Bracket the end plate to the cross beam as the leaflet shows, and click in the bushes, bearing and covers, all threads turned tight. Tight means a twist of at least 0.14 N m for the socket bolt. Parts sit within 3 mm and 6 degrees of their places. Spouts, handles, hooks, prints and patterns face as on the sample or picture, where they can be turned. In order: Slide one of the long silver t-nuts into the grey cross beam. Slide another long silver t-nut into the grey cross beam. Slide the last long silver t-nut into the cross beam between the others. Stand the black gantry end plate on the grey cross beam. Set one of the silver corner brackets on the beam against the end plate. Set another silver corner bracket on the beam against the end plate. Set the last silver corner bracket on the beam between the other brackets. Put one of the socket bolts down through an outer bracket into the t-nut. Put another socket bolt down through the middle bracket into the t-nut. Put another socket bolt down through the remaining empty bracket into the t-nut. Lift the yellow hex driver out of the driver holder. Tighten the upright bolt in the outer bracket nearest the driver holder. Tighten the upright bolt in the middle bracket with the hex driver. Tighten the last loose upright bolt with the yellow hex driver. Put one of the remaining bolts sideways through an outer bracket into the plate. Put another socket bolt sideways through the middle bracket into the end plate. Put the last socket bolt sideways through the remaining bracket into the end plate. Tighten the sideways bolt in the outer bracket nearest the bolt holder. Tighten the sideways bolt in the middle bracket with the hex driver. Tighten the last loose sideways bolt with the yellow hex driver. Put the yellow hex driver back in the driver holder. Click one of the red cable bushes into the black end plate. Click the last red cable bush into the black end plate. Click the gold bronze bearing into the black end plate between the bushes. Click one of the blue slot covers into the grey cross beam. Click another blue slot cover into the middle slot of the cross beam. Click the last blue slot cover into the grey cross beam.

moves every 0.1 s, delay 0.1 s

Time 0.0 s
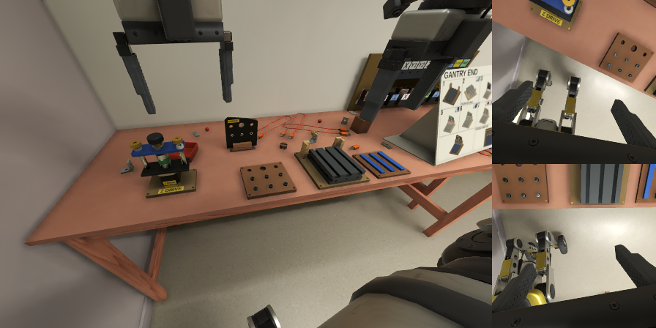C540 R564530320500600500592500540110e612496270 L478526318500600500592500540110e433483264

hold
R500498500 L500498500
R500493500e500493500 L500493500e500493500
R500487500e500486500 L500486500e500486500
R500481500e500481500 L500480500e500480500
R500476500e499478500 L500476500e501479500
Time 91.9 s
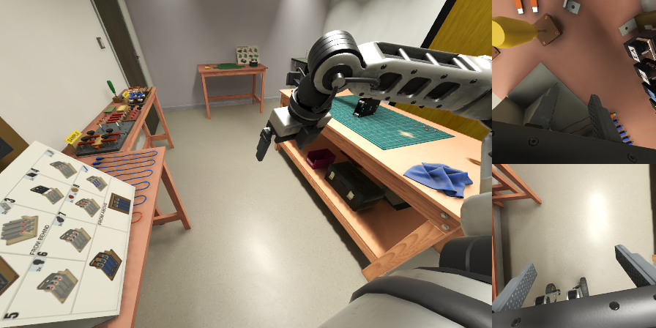C540 R522562335485593534592500540110e601521306 L346580254504600505412501547042e376534188

L485541470492458497500
L489544468491458497500
L491545468491459498500
L491545468490459499500
L491544468490460500500
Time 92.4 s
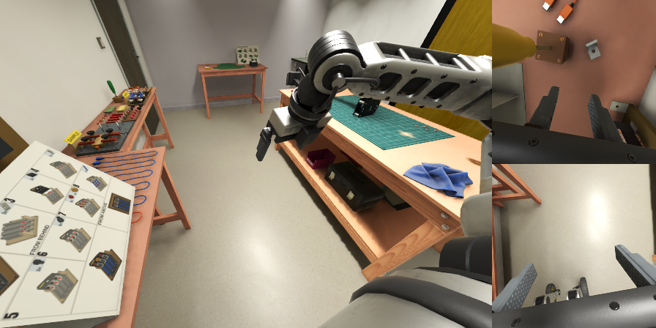C540 R522562335485593534592500540110e601521306 L339603238510599494405508471042e377534185

L493543470490462500500
L497538474492469500500
L500531480494478500500
L502520487497488501500
L503512494499495501500
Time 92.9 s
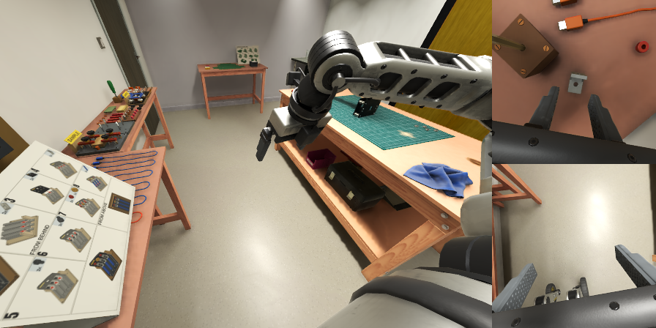C540 R522562335485593534592500540110e601521306 L336623224516598487435501424042e377539187

L502505497
hold
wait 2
L500501500
L500503500500501499500
L501506499
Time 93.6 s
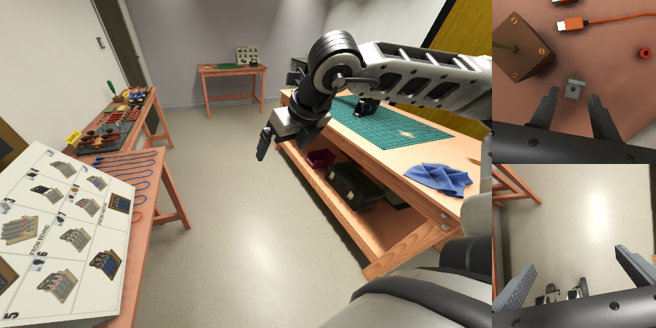C540 R522562335485593534592500540110e601521306 L337625223516598487437500422042e377539187

L503508498500501500500
L504509496
L504508496
L502506497
L502503499
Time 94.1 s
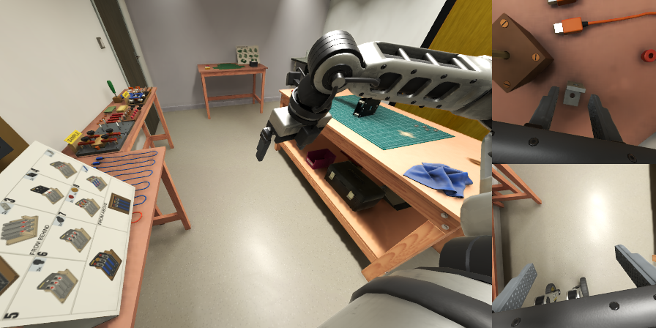C540 R522562335485593534592500540110e601521306 L338629221516598487436500423042e377540187

L501501500
hold
L500500500500500500479
hold
hold
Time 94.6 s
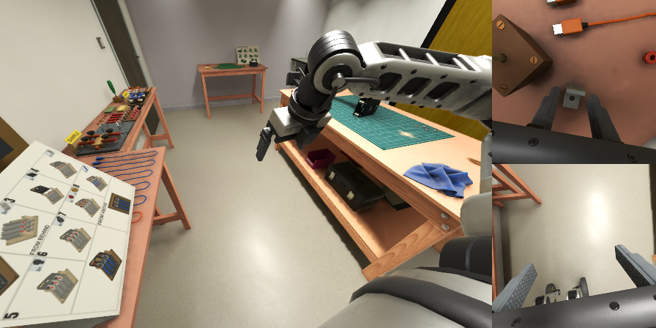C540 R522562335485593534592500540110e601521306 L339630221516598487436500423024e377540187

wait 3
L500498500
L500493500
L498484503501503500500
L496475506502507500500
L491465513504515500500
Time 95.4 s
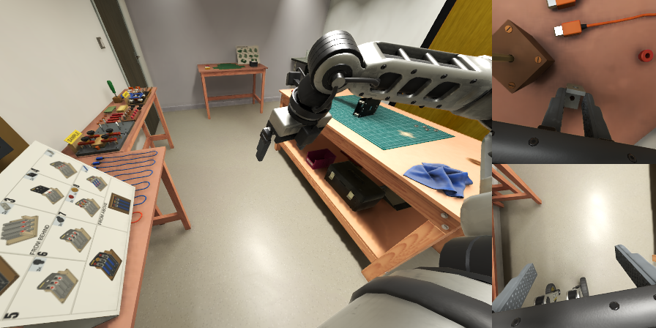C540 R522562335485593534592500540110e601521306 L338625222516598487434501425024e377538186

L487456520506523500500
L484451527507529500500
L482448530508533500500
L481448532509535500500
L481448531508536501500e493505524
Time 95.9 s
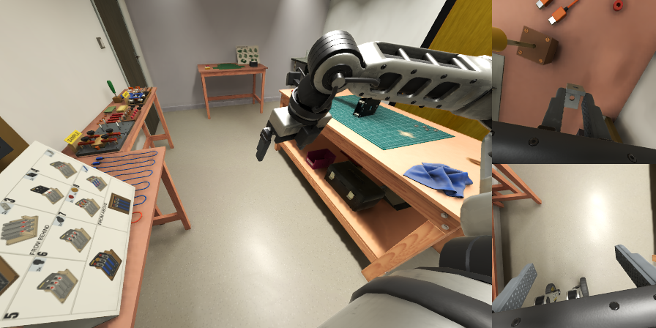C540 R522562335485593534592500540110e601521306 L330600235511599493406508466024e376537188

L482449531508536502500e493501529
L486449532508536503500
L498454529507537503500
L512458526506537504500
L529464522506537505500
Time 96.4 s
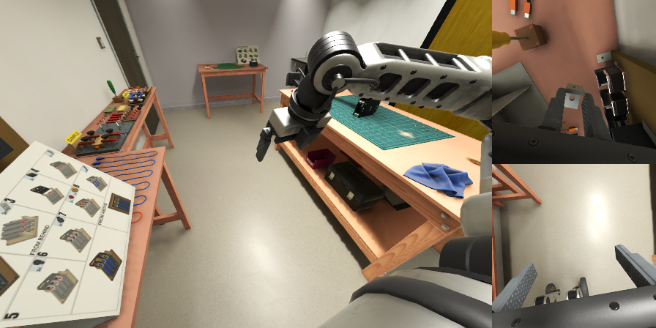C540 R522562335485593534592500540110e601521306 L325574251505600502406504533024e374537201

L543469520506537506500
L552473518506537506500
L555474518505537506500
L556474518504537506500
L556474518504537507500
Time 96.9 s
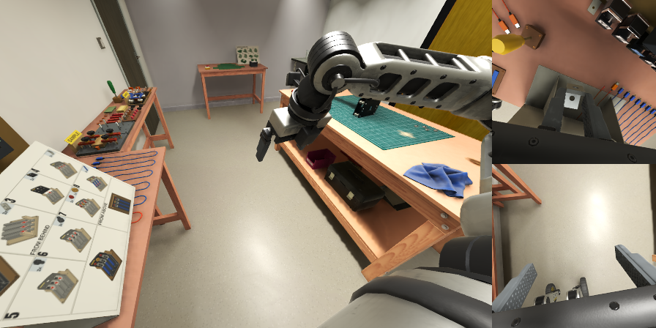C540 R522562335485593534592500540110e601521307 L350558261497599511449489585024e374534194

L555475518504537507500
L554479518503537508500
L551488519502537510500
L547498520502537511500
L543508521501537511500
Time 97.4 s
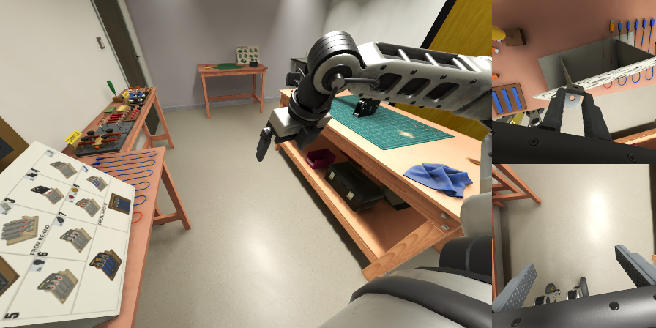C540 R522562335485593534592500540110e601521306 L378547270491597521517481597024e374534199

L540515521500537512500e497503515
L538519521500537513500e499504518
L537519520501537513500
L534518518501533512500
L530516516500528510500
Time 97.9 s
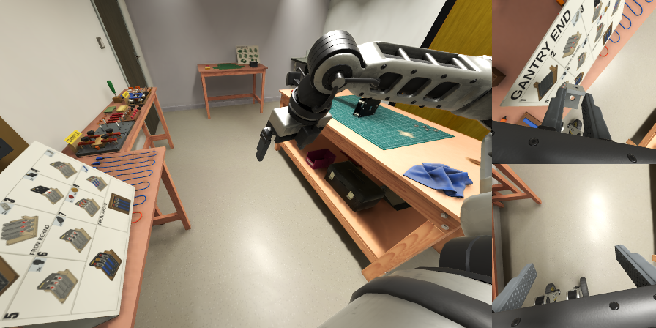C540 R522562335485593534592500540110e601521306 L399556281485594530578492562024e373536209

L521511512500520507500
L513507507500513504500
L506503502500506502500
hold
hold
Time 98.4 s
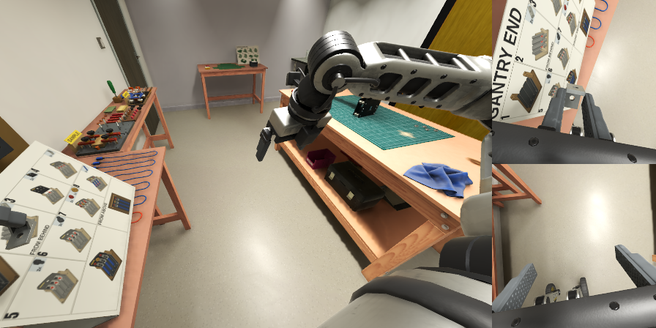C540 R522562335485593534592500540110e601521307 L407560285485593534592501539024e373539216

hold
B500500502
B499500506
B499500512
B499500520
B499500527
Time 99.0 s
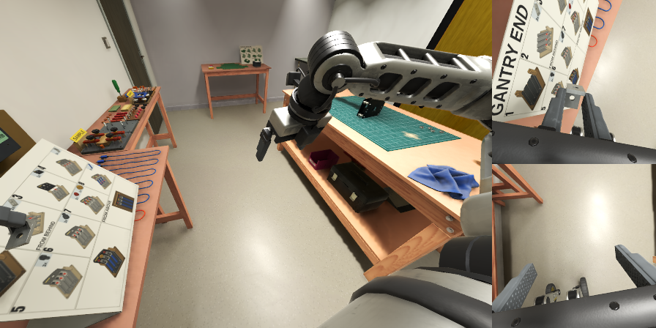C540 R522562335485593534592500540110e602521306 L407560285485593534592500539024e373539217

R499500500 L499500500 B499500533
B498500539
B498500545
B498500551
R499500500 B498500557
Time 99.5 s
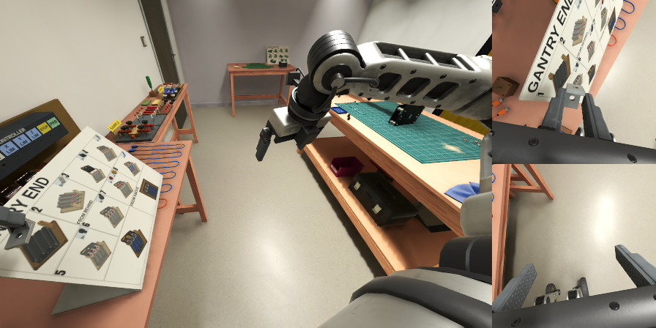C540 R522562335485593534592500540110e602521305 L407560285485593534592500539024e373539218

B497500562
L500500499 B497500566
B497500570
B496499574
B496499577
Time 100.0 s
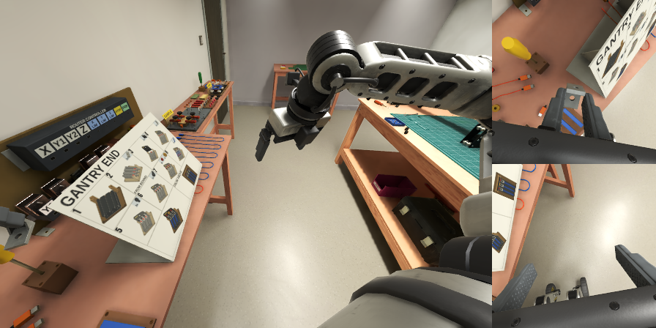C540 R521562335485593534592500540110e603521304 L407560285485593534592500539024e373539219

B496500580
B497500582
R499500500 L499500500 B497500584
B496500585
B496500586
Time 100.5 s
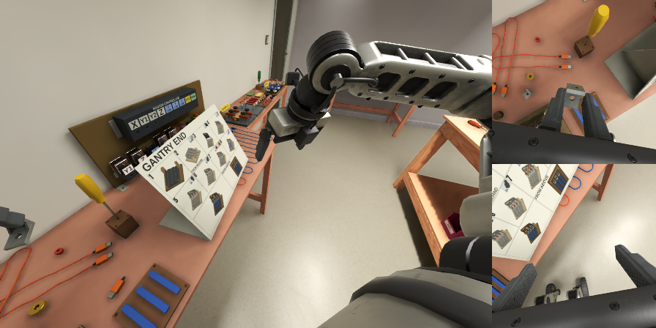C540 R521562335485593534592500540110e603521304 L407560285485593534592500539024e373539220

B496499586
B496499585
B496500584
B497500582
B497500580
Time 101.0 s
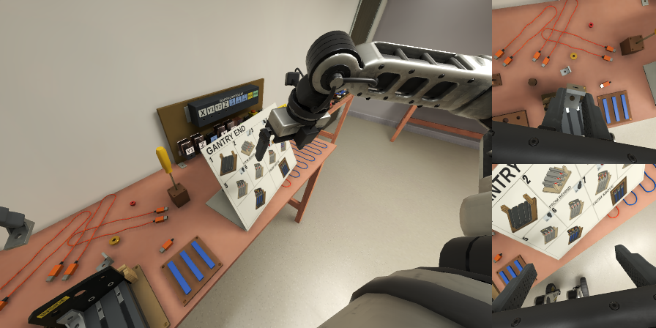C540 R521562335485593534592500540110e603521304 L407560285485593534592500539024e373539220

B497500577
B496500574
B496500570
B497499566
B498499562
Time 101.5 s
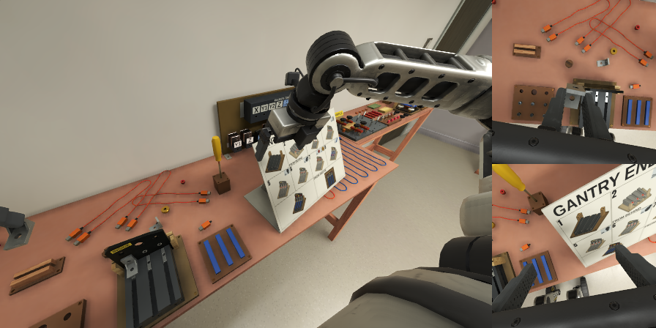C540 R521562335485593534592500540110e603521305 L407560285485593534592500539024e373539219

B498500557
R501500500 B498500551
L500500500 B498500545
B498500540
B498500533
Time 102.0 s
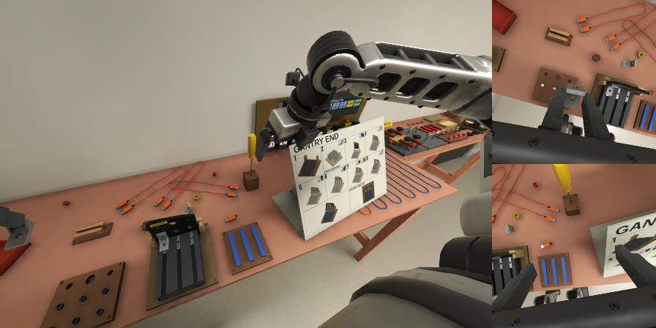C540 R522562335485593534592500540110e602521305 L407560285485593534592500539024e373539218

B499500527
B499500520
B499500513
R501500500 L501500501 B500500506
hold
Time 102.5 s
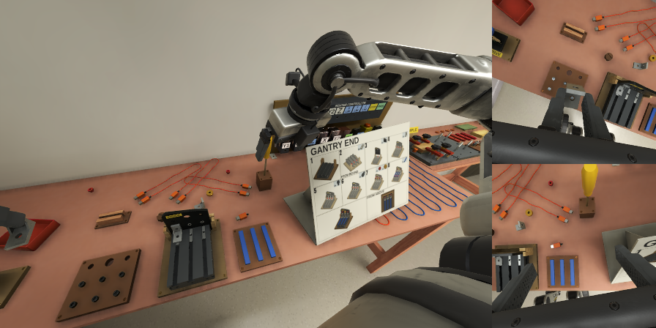C540 R522562335485593534592500540110e601521307 L407560285485593534592500539024e373539216

L500500501
hold
hold
L505503502
L511508505499501500500
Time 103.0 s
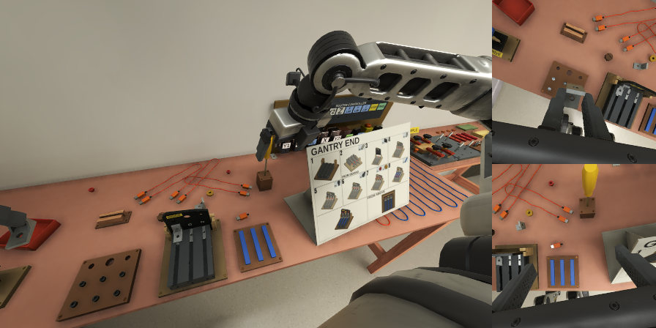C540 R522562335485593534592500540110e601521307 L407560286485593534592500539024e373539216

L521516509498502499500
L531523513497503499500e505504529
L540529517497503499500e508506537
L544532519497504499500
L546534520497504498500e518511545
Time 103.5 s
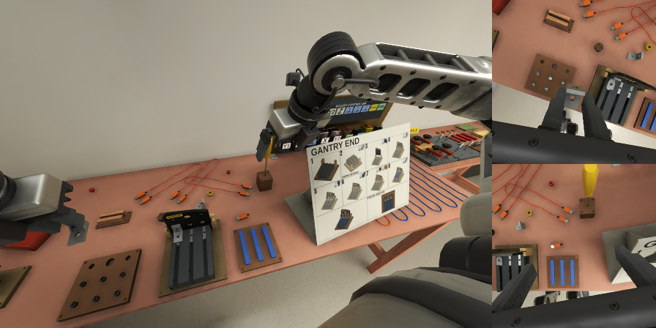C540 R522562335485593534592500540110e601521307 L422572292487594531594501535024e376542229

L546534520497504498500e520508543
L546533519497504499500
L546534519497504499500
L546534520497504498500
L545533520497504498500
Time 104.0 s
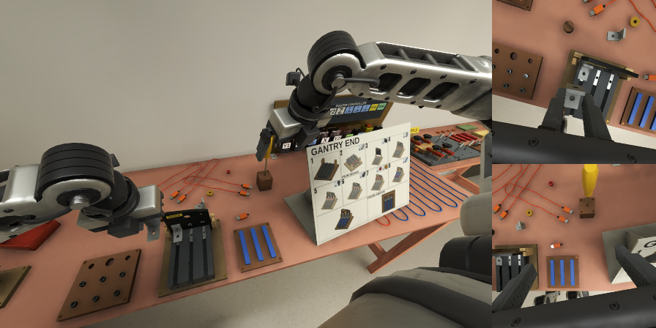C540 R522562335485593534592500540110e601521307 L447590302491596525596501528024e388549252

L542533519497503498500
L537532518497503498500
L527530516498503499500
L516527515499502499500
L506524512
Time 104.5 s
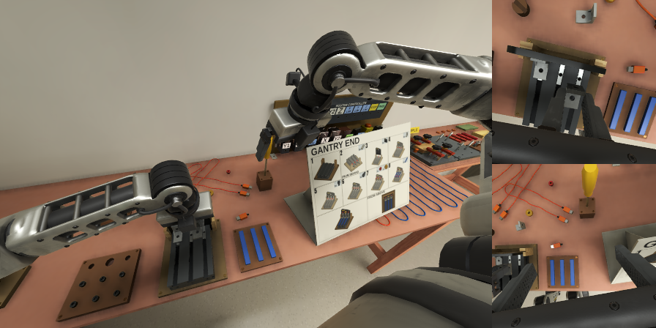C540 R522562335485593534592500540110e601521306 L466607311494598520597501523024e405557266

L500520510
L499513507
L499507504
L499503502
hold
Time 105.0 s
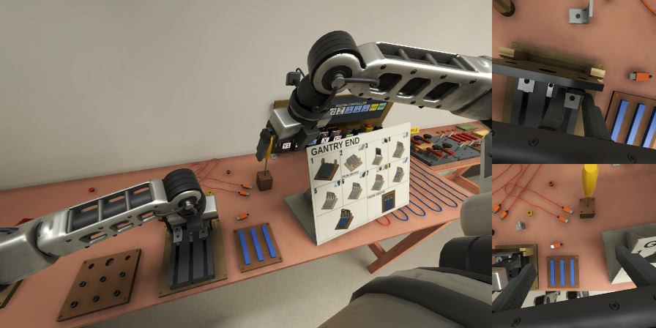C540 R522562335485593534592500540110e601521307 L467615316495598520597500522024e408561267

L500500500
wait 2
L500501500
L500503501500501500500
L499505503
L499505503500501501500
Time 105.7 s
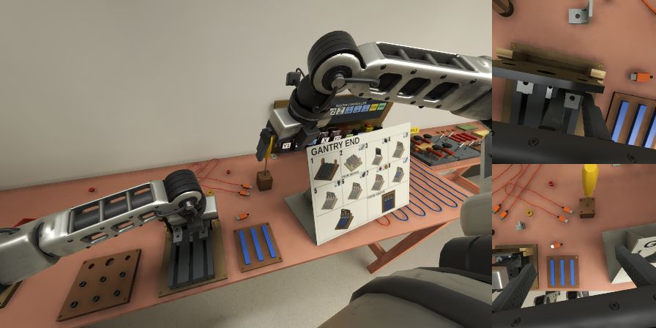C540 R522562335485593534592500540110e601521307 L467616316495598520598500522024e408561267

L500504503
L500503503
L499501503
L499500502
hold
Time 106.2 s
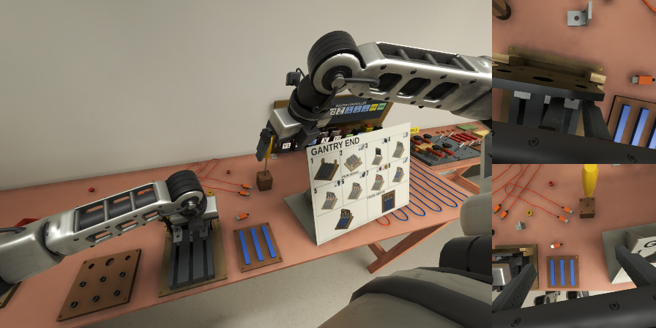C540 R522562335485593534592500540110e601521307 L467617318495598520598501521024e409562267

L500500501500500500510
L500500500500500500503
hold
L500499500
L500497499
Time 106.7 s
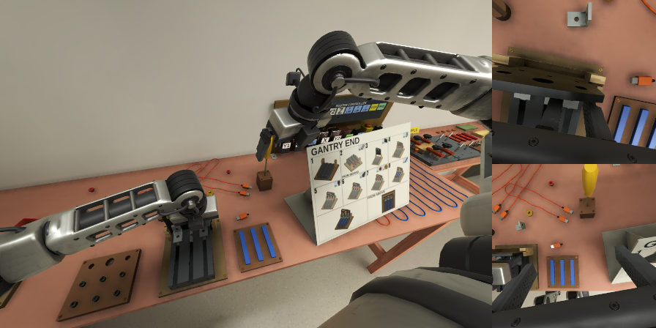C540 R522562335485593534592500540110e601521307 L467617318495598520598501521027e409561267

L501493498
L501489496
L501485494
L501484493
L502487495
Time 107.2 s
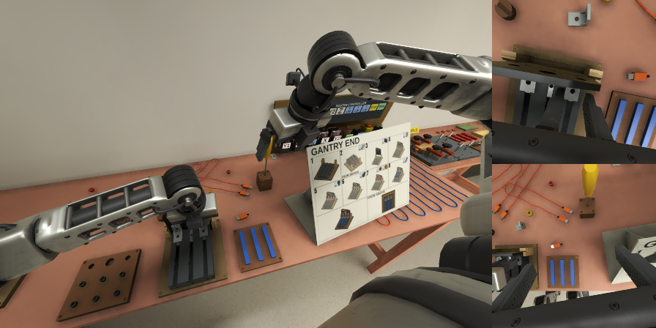C540 R522562335485593534592500540110e601521307 L467612316495598521598501521027e408560267

L502491496
L501495498
hold
hold
hold
L501497500500495499515e501504499
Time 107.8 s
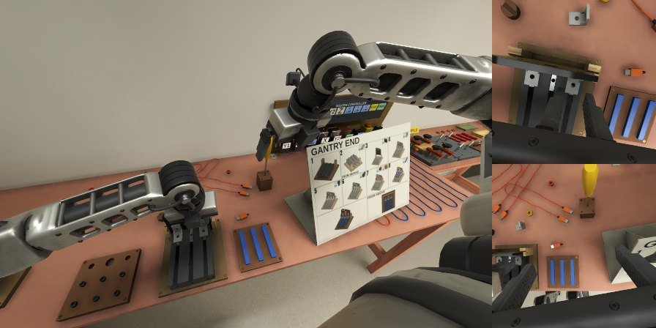C540 R522562335485593534592500540110e601521307 L467609314495598520598501521027e408558268

L502494499500489497500
L504488498500480495500
L506483497501471493500
L506481499501463491500
L504482501500457489500
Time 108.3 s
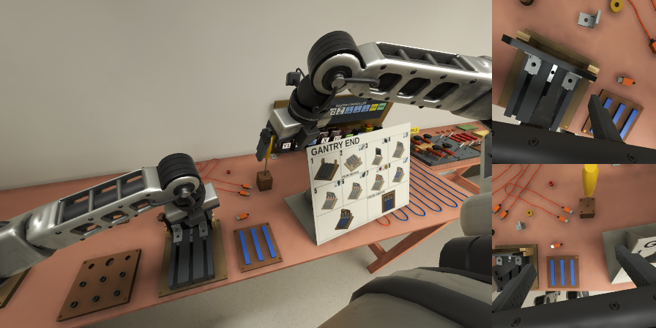C540 R522562335485593534592500540110e601521306 L469604314496598520588494548042e409559268

L501487504500455489500e503502501
L498493506499455489500e501500501
L496497508499455490500e501504499
L495498510499455490500e503507498
L496499510499455490500e500500500
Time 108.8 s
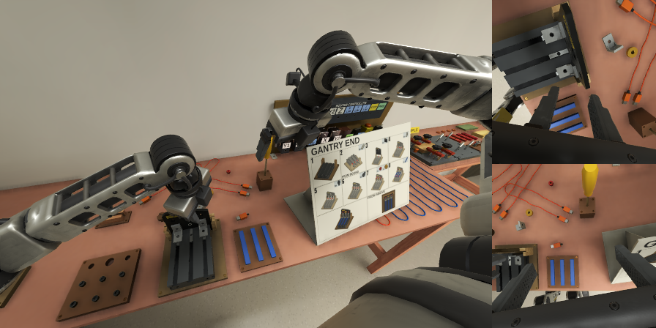C540 R522562335485593534592500540110e601521307 L469597316500599517523483596042e410561268

L495499510499455490500
L495499510498455491500
L495499510497455491500
L496499510497454491500e502501500
L496499509497454491500e501499501
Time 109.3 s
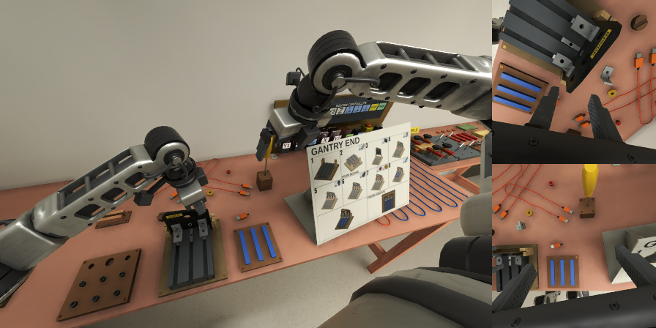C540 R522562335485593534592500540110e601521307 L467597321504599515442490581042e412563268

L495498510497455491500
L495499510496455491500
L495500510496455491500
L495502510495455492500
L494506511495455492500
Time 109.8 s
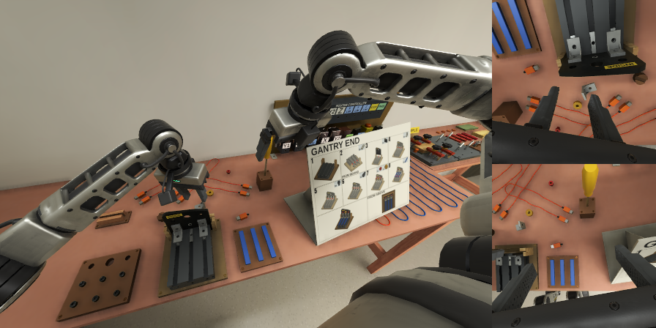C540 R522562335485593534592500540110e601521306 L464596327509599513401507510042e414565268

L492511512495455492500
L490516513494455492500
L489519514493455492500e511513498
L489522514493455493500
L489523514493455493500
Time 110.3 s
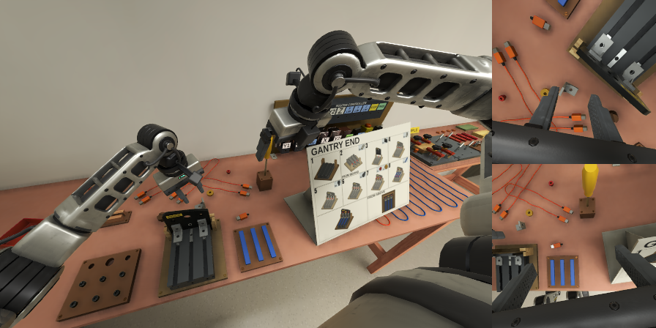C540 R522562335485593534592500540110e601521307 L460603334513599511428517432042e418570268

L489522515493455494500
L489522514492455494500
L490522514492457494500
L491523514493459494500
L496522512494467495500
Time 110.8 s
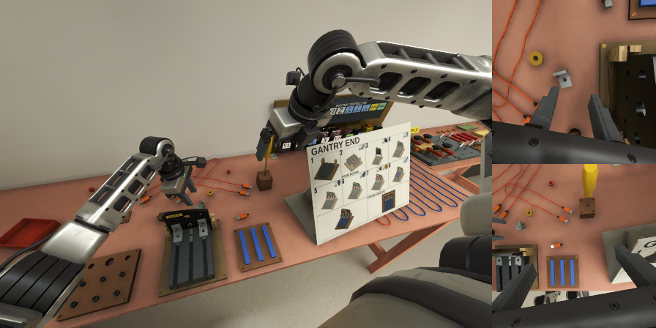C540 R522561335485593534592500540110e601521307 L454615341517598509504508400042e425573268

L500520510496476497500
L502514507498486498500
L503509504499494499500
L502504502
L501501501
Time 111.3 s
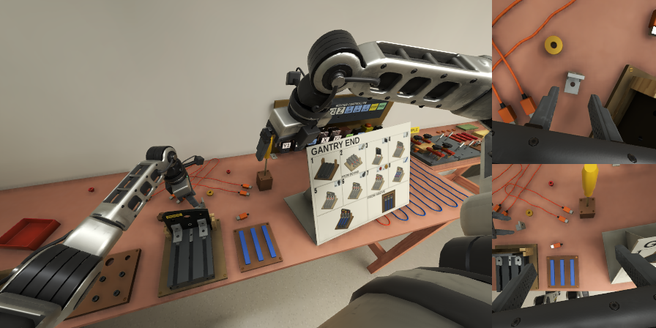C540 R522561335485593534592500540110e601521307 L454624346519598508542499409042e430573270

hold
hold
L501501500
L502503501
L504507503501499500500
L506509504
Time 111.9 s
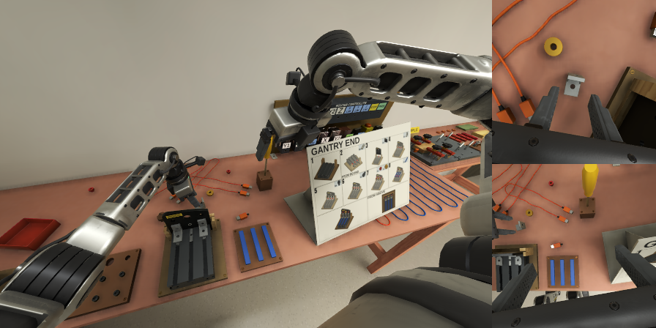C540 R522561335485593534592500540110e601521307 L454625346519598508542500409042e431573271

L507510503
L506509503500500501500
L504506503
L502503502
L501501501
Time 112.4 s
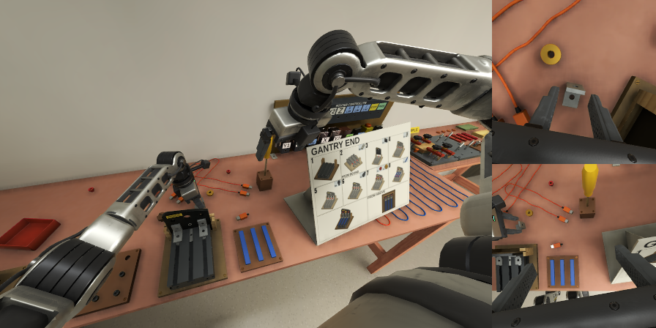C540 R522561335485593534592500540110e601521307 L457630348518598509543501410042e434572272

hold
hold
L500500500500500500481
hold
hold
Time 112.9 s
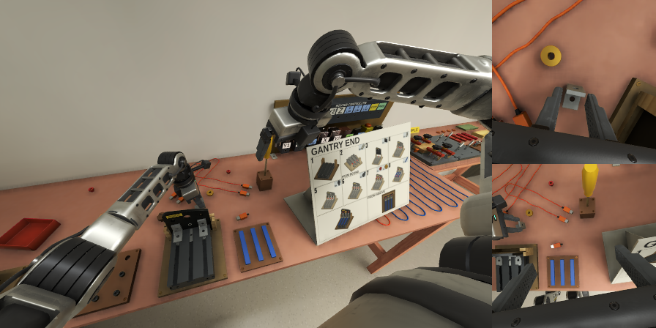C540 R522561335485593534592500540110e601521307 L458630348518598509543501410024e435572272

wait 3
L500497500
L500494499
L501487498501503500500
L501481497502508501500
L502476493503518503500e492502496
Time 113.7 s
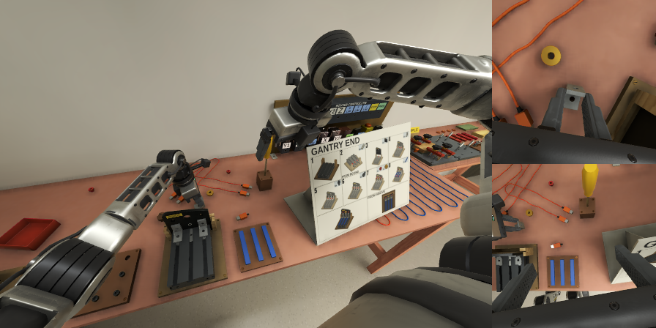C540 R522561335485593534592500540110e601521307 L458627348518598510541501409024e434572272

L502474489504527504500e490502495
L504474485506534505500
L504474482507540506500
L505475481507543506500
L505475482507543506500
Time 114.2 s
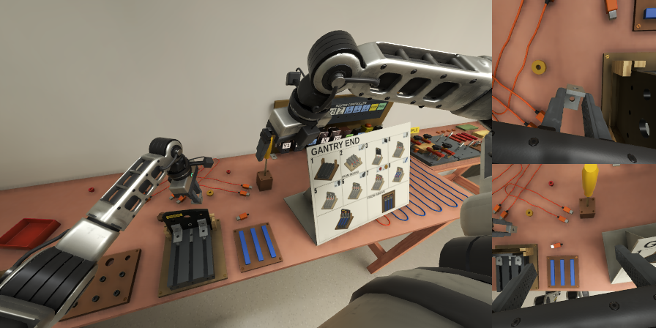C540 R522562335485593534592500540110e601521307 L459614341516598510490512401024e427573269

L505475482507543507500
L505474482507543507500
L505475481506543507500
L504476482506543507500e481483500
L504479482505543507500e482480501
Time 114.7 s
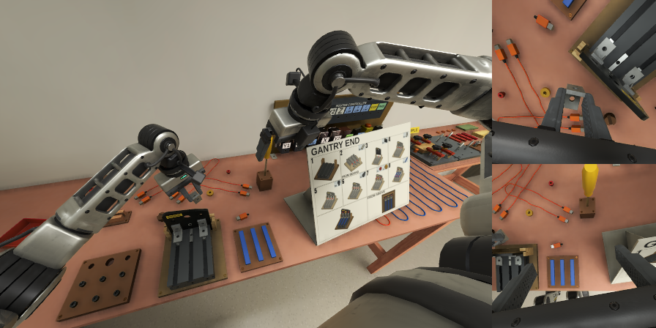C540 R522562335485593534592500540110e601521307 L462600331512598512421517441024e417569268

L505483483505543507500e481476501
L506489483504543508500e484480500
L506495483504543508500e490487500
L507499484504543508500
L507501484504543508500
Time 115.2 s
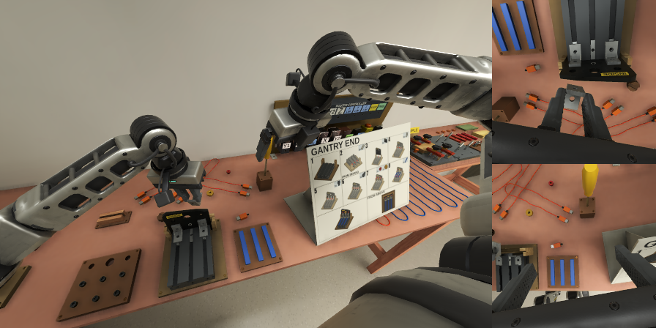C540 R522562335485593534592500540110e601521307 L464593322508599514402506518024e409559268

L505502485504543508500
L504503486503543508500
L502504488503543509500
L500505491502543509500
L497507493502543509500
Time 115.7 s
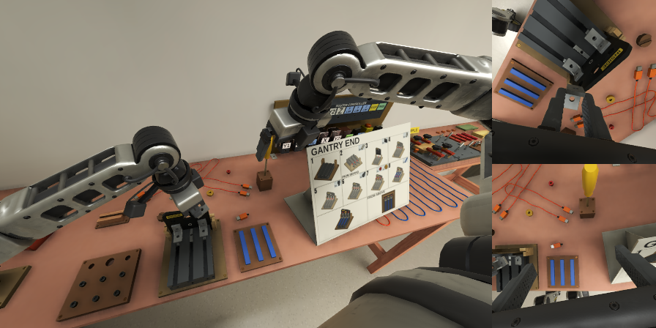C540 R522562335485593534592500540110e601521307 L467594314504599516445489583024e405555267

L494509496502543509500
L493510497501543509500
L493509497501543509500
L493509496501543510500
L493509496501543510500
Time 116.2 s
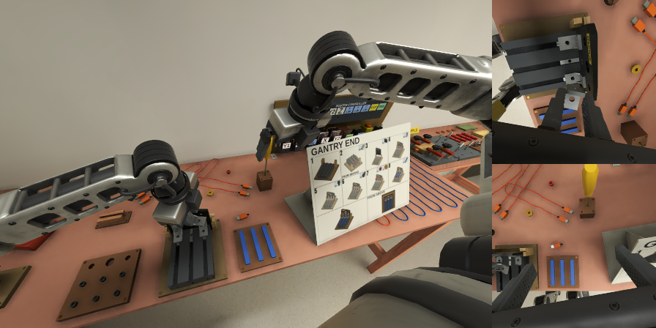C540 R522562335485593534592500540110e601521306 L464599311501599517523484596024e402552266

L493509497500543510500
L493509497500542510500
L493510498500540510500
L494512499500536509500
L495515502499528507500
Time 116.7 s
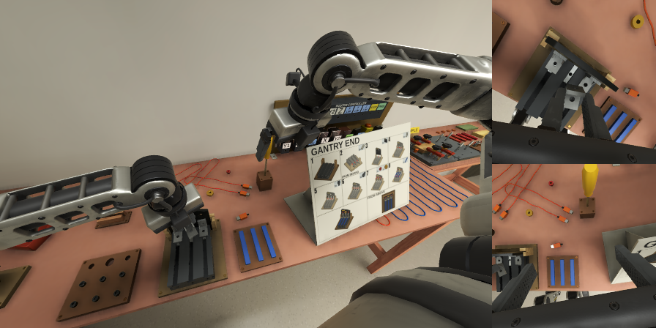C540 R522562335485593534592500540110e601521307 L460604310496598519586493551024e399548264

L496518505499519505500
L497519508500510502500
L498519508
L498514507
L499509504
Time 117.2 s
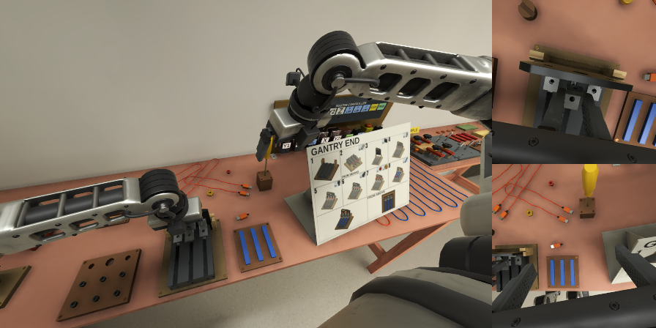C540 R522562335485593534592500540110e601521307 L458613313495598520597500522024e400550264

L500504502500500500500
hold
hold
hold
L499501501
L499502502501501500500
